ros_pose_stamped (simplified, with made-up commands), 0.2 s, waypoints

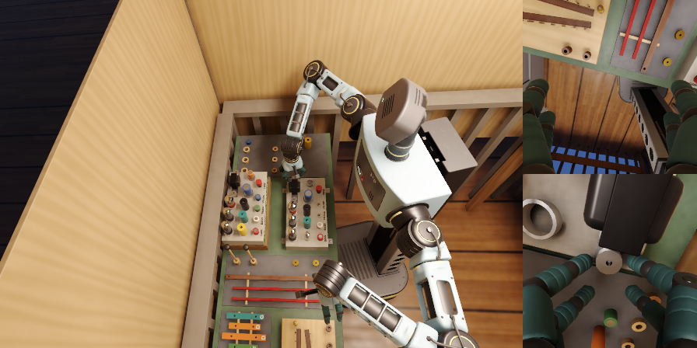R 310 -271 892, 0 0 -100, 100 3 0, 31, tips 18 -24 131, 19 24 131, -19 24 131, -19 -24 131. L 340 300 1120, 0 0 -100, 0 -100 0, 112, tips 19 66 131, 19 -66 131, -19 -66 131, -19 66 131. Base. Camera 447 482 2176, 0 -53 -85, -97 19 -12
right_pose: {position: {x: 0.3099, y: -0.2706, z: 0.8923}, orientation: {x: 0.695, y: 0.719, z: 0.002, w: 0.000}}
right_gripper: {position: 0.0313}
right_thumb: {thumb_x: 0.0185, thumb_y: -0.0237, thumb_z: 0.1307}
right_index: {index_x: 0.0186, index_y: 0.0238, index_z: 0.1308}
right_middle: {middle_x: -0.0186, middle_y: 0.0240, middle_z: 0.1311}
right_ring: {ring_x: -0.0186, ring_y: -0.0240, ring_z: 0.1312}
left_pose: {position: {x: 0.3397, y: 0.2997, z: 1.1195}, orientation: {x: -1.000, y: 0.000, z: 0.000, w: 0.001}}
left_gripper: {position: 0.1117}
left_thumb: {thumb_x: 0.0186, thumb_y: 0.0661, thumb_z: 0.1310}
left_index: {index_x: 0.0186, index_y: -0.0661, index_z: 0.1311}
left_middle: {middle_x: -0.0186, middle_y: -0.0661, middle_z: 0.1310}
left_ring: {ring_x: -0.0186, ring_y: 0.0661, ring_z: 0.1310}
base: {forward: 0.0000, left: 0.0000, turn_left: 0.000}

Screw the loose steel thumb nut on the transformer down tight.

right_pose: {position: {x: 0.3087, y: -0.2703, z: 0.8930}, orientation: {x: 0.720, y: 0.694, z: 0.002, w: 0.000}}
right_gripper: {position: 0.0264}
right_thumb: {thumb_x: 0.0185, thumb_y: -0.0197, thumb_z: 0.1308}
right_index: {index_x: 0.0186, index_y: 0.0198, index_z: 0.1308}
right_middle: {middle_x: -0.0186, middle_y: 0.0190, middle_z: 0.1311}
right_ring: {ring_x: -0.0186, ring_y: -0.0190, ring_z: 0.1312}
left_pose: {position: {x: 0.3400, y: 0.2998, z: 1.1194}, orientation: {x: -1.000, y: 0.000, z: 0.001, w: 0.000}}
base: {forward: 0.0000, left: 0.0001, turn_left: 0.000}
